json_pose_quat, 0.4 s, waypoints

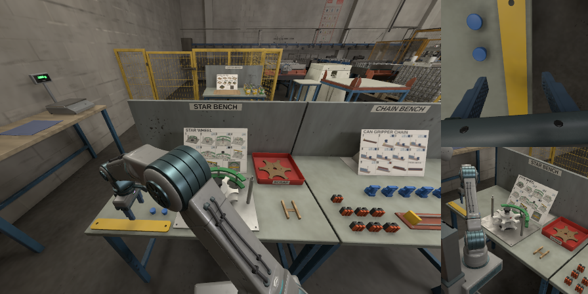R 405 472 127, 0 0 -100, -100 8 0, 68. Base. Camera 12 144 688, 83 -6 -56, -7 -100 0
{"arm": {"position": [0.405, 0.472, 0.127], "rotation": [0.002, -0.680, 0.734, 0.001], "gripper": 0.068}, "base": [0.000, 0.000, 0.000]}

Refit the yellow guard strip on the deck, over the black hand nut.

{"arm": {"position": [0.412, 0.536, 0.037], "rotation": [0.001, -0.672, 0.741, 0.002]}}
